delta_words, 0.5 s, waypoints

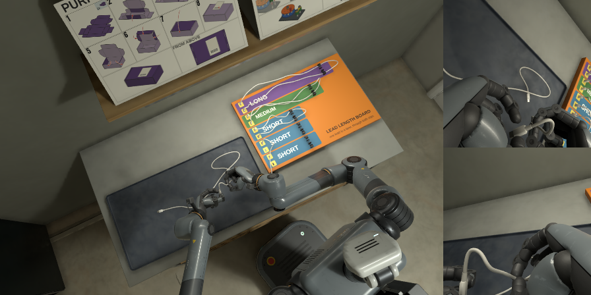R -50 1374 259, -69 63 -36, -28 23 93, 0, tips 17 39 107, 24 50 109, 6 45 63, -14 43 56. L -73 1337 217, 84 30 45, 48 -79 -38, 7, tips 17 -30 108, 25 -62 109, 6 -44 73, -13 -40 66. Base. Camera 1508, -5 96 29, 100 5 0

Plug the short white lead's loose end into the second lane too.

R right 0 tipaway 0 open 1t501509496i499492495m500500500r500499500 L open 1t500500500i500500500m500500501r500500501 B500500500
